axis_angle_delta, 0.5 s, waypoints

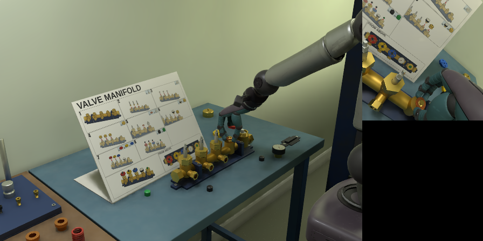R 501 21 81, 0 1 -100, 100 3 0, 17, tips 15 30 124, 24 61 125, 6 63 126, -10 42 58, -22 41 53. Base. Camera -217 966 632, 65 -65 -38, -71 -70 -1

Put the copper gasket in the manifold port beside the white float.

position: 0.1 -0.1 1.7; gripper: 3.9; thumb: 0.0 -1.4 0.0; index: 0.0 1.6 0.0; middle: 0.0 1.4 0.0; ring: 0.0 0.0 0.1; little: 0.0 0.0 0.1
